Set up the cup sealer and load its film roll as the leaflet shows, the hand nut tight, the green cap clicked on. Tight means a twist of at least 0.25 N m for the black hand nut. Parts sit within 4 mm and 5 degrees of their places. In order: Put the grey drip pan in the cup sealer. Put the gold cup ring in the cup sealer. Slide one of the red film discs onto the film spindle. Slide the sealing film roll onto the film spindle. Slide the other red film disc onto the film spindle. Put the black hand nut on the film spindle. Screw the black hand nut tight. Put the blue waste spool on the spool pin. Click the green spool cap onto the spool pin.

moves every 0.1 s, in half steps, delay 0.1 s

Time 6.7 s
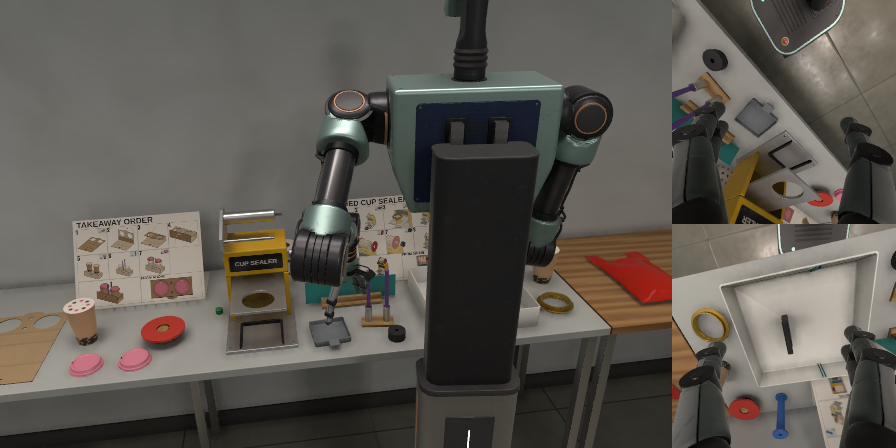C525 R611695613500600500400500501126t500425646i512574647m488574647e608651535 L499697550499599514440510421126t500573646i512428647m488428647e489619466

L480562565508552514500
L474574578509560516500
L471578582509558516500
L472580579509552516500
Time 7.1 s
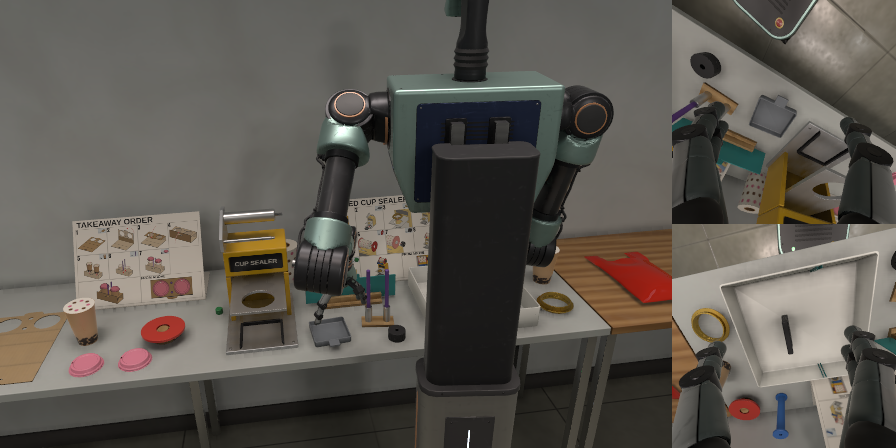C525 R612695613500600500400500501126t500425646i512574647m488574647e608651535 L495710563496598520415508447126t500573646i512428647m488428647e488630476

L478576569506542515500
L488562547503528510500
L496544525503514505500
L498522508
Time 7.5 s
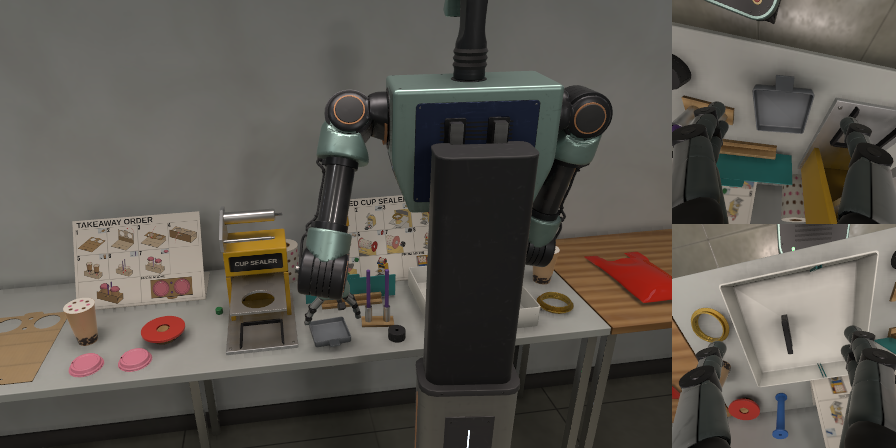C525 R611695613500600500400500501126t500425646i512574647m488574647e608651535 L490727578495596526403501476126t500573646i512428647m488428647e489640489

L500506500
hold
hold
hold
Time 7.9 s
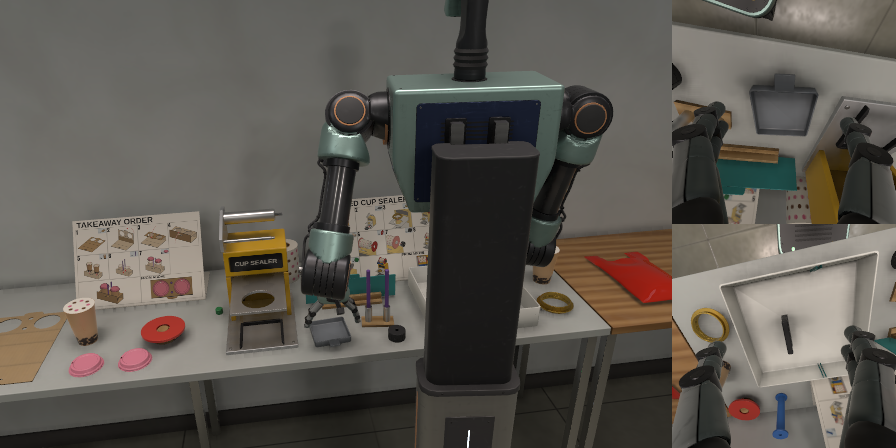C525 R611695613500600500400500501126t500425646i512574647m488574647e608651535 L490730579494596527402500478126t500573646i512428647m488428647e490641491

hold
L500516504t500497500i500503500m500503500
L498536508t500495502i500502501m500502501
L496548514t500485504i500510503m500510503
L496554514t500498500i500501500m500501500
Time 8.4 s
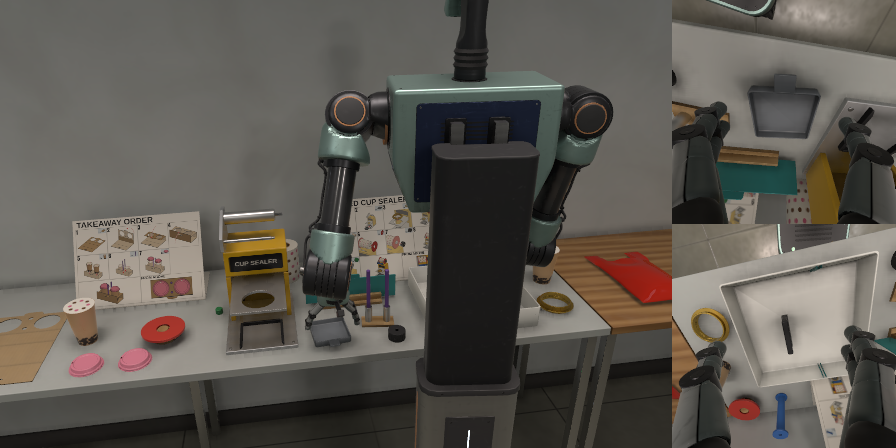C525 R611695613500600500400500501126t500425646i512574647m488574647e608651535 L489735581494596527402500478122t500569647i512430648m488430648e491644495

L498546513t500489502i500509502m500509502
L501538509t500481502i500515503m500515503
L500530507t500503499i500498499m500498499
L499524503t500512496i500493497m500492497
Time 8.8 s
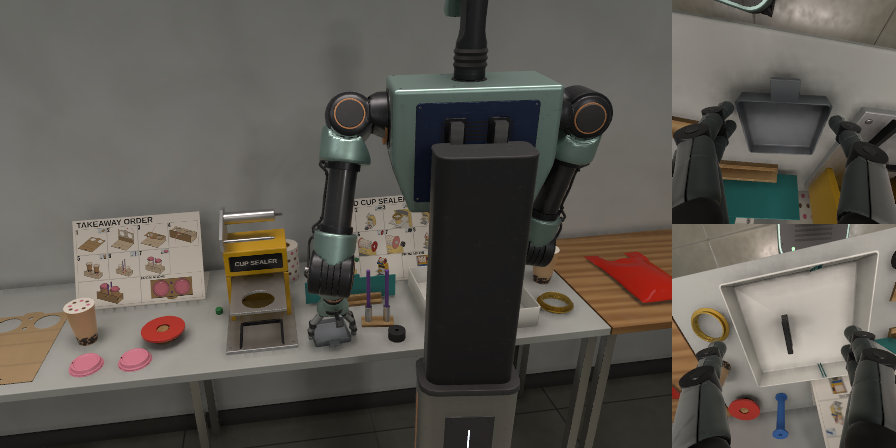C525 R611695613500600500400500501126t500425646i512574647m488574647e608651535 L489744584494596527402500478102t500559649i512438650m488441650e493646500

L498522501t500513496i500492496m500490496
Lt500507498i500496498
Lt500501499m500498499
Lt500499500
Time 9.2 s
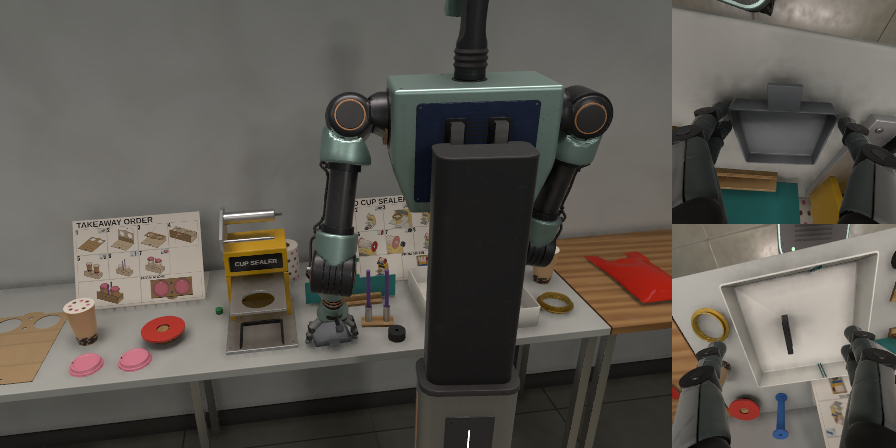C525 R611695613500600500400500501126t500425646i512574647m488574647e608651535 L488748584494596527402500478123t500571645i512431646m488431646e493647502

Lm500501500
Li500501500
L501498497
hold
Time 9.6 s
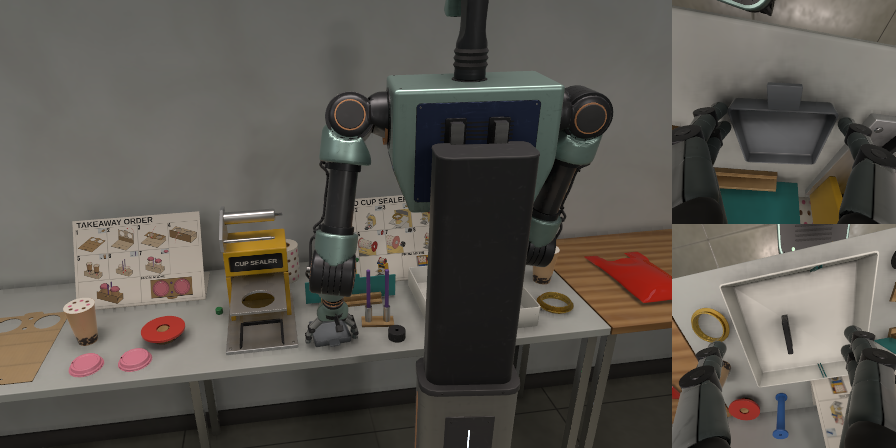C525 R612695613500600500400500501126t500425646i512574647m488574647e608651535 L489747584494596527402500478121t500570645i512431646m488432646e493647502

hold
hold
Lt500494500i500505500m500505500
hold
Li500505500m500505500
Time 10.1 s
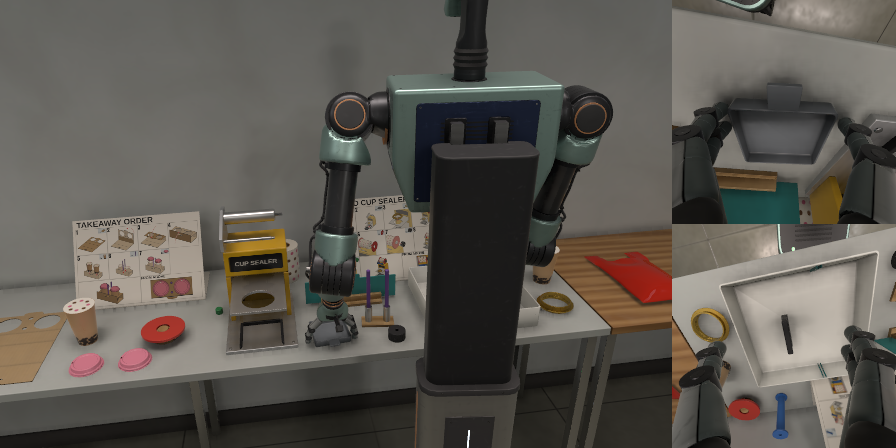C525 R611695613500600500400500501126t500425646i512574647m488574647e608651535 L489747584494596527402500478115t500567645i512435647m488435647e493647502

Lt500497500i500505500m500505500
Li500505500m500505500
Li500505500m500505500
Lt500495502i500504501m500504501
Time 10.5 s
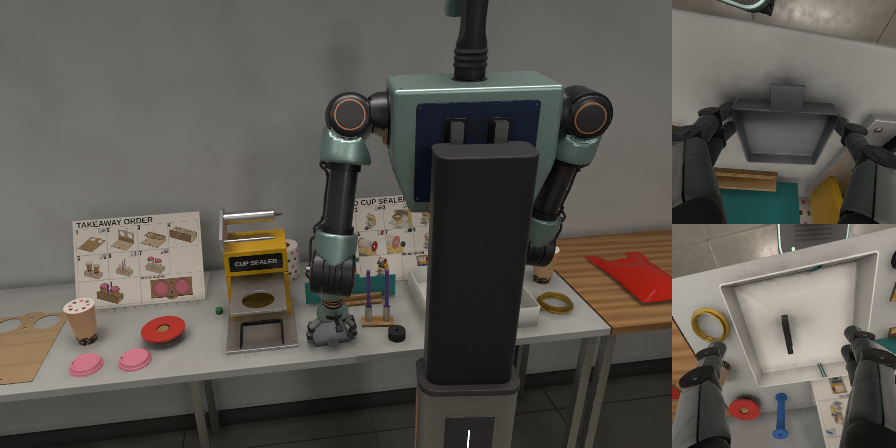C525 R611695613500600500400500501126t500425646i512574647m488574647e608651535 L489747584494596527402500478107t500564645i512440646m488440646e493647502

Lt500480503i500513502m500513502
Lt500466502i500523502m500523502
Lt500464500i500526501m500526501
L502490499t500463499i500528500m500529500
